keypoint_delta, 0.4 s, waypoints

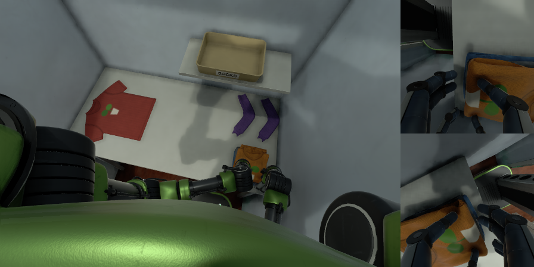R 296 885 127, -8 99 -6, -52 -10 -85, 34, tips 0 -26 145, 12 25 146, -12 25 146. L 194 886 149, 10 99 -11, 25 8 96, 35, tips 0 27 146, 12 -26 146, -12 -26 146. Base. Camera 967, 0 92 40, 100 0 0

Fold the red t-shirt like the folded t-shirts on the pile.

R503454513502500505497500498t500499500i500500500m500500500 L503454513501500502501501502t500500500i500500500m500500500
